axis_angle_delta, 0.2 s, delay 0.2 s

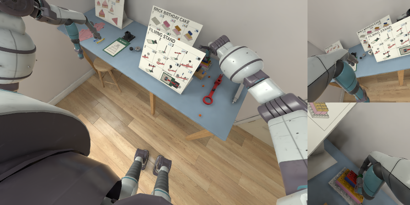R 947 -176 61, 13 -5 -99, 99 -9 13, 2, tips 24 43 132, 27 74 134, 9 56 79. L 493 449 346, 0 0 -100, -100 0 0, 119, tips 21 14 152, 30 -130 154, 6 -130 154. Base. Camera 162 19 679, 39 13 -91, 31 -95 0

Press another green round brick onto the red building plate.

right position: 0.0 0.0 0.0; rotation: -0.98 0.15 0.09 0.1; gripper: 0.0; thumb: 0.1 0.3 -0.1; index: 0.1 -0.4 -0.1; middle: 0.0 0.0 0.0
left position: 0.1 0.0 0.0; rotation: -0.34 0.94 -0.06 0.1
base: 0.0 0.0 0.0
